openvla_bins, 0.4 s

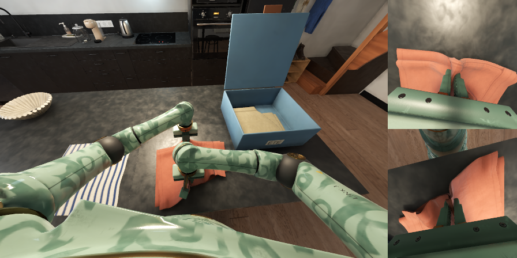R -20 217 547, 0 65 76, -99 8 -7, 9. L -40 66 675, 0 64 77, 99 -8 7, 8. Base. Head 10 50. Camera 635, 0 -64 -77

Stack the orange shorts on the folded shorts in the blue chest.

128 109 106 128 128 128 13 128 109 106 128 128 128 15 128 128 128 128 128
